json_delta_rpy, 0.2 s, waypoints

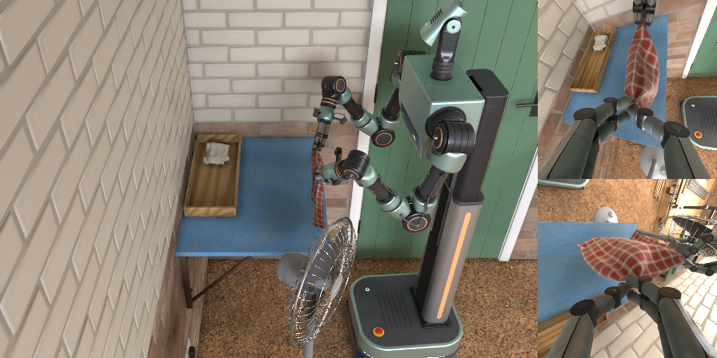R 423 -108 1098, 31 60 -74, -8 79 61, 0, tips 0 -6 146, 12 6 148, -12 6 147. L 438 87 1098, 34 -61 -71, -92 -6 -39, 0, tips 0 10 145, 12 -4 146, -12 -3 147. Base. Camera 715 1591 2322, -5 -78 -63, -100 7 -1

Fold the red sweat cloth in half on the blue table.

{"right": {"position": {"x": -3.8, "y": 0.3, "z": 0.1}, "rotation": {"roll": 0.5, "pitch": 0.5, "yaw": 0.0}, "thumb": {"thumb_x": 0.0, "thumb_y": 12.4, "thumb_z": -5.8}, "index": {"index_x": 0.0, "index_y": -10.5, "index_z": -4.7}, "middle": {"middle_x": 0.0, "middle_y": -9.7, "middle_z": -4.5}}, "left": {"position": {"x": -3.8, "y": 0.3, "z": 0.1}, "thumb": {"thumb_x": 0.0, "thumb_y": -10.2, "thumb_z": -4.4}, "index": {"index_x": 0.0, "index_y": 7.9, "index_z": -3.6}, "middle": {"middle_x": 0.0, "middle_y": 8.8, "middle_z": -4.4}}, "base": {"forward": 0.1, "left": 0.1, "turn_left": 0.0}}
